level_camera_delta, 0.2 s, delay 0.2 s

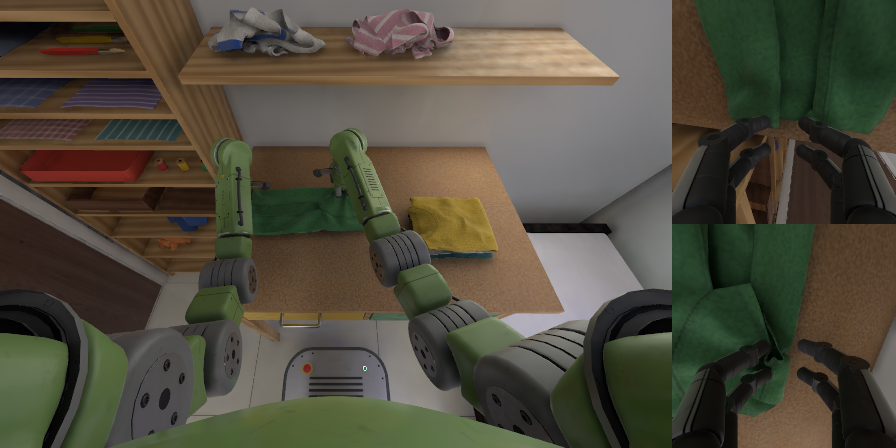R 13 648 574, -7 94 32, -20 -33 92, 30, tips 19 -23 147, 18 23 147, -18 23 147, -18 -23 146. L -315 658 506, -23 96 16, 0 16 -99, 30, tips 18 23 147, 18 -23 147, -18 -23 146, -18 23 146. Base. Head 0 57. Camera 1502, 0 84 54, 100 0 0

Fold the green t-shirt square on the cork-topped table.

R500478519508500502505t500497500i500502500m500504500r500497500 L508470511517500497506t500503500i500497500m500498500r500502500 B500500500
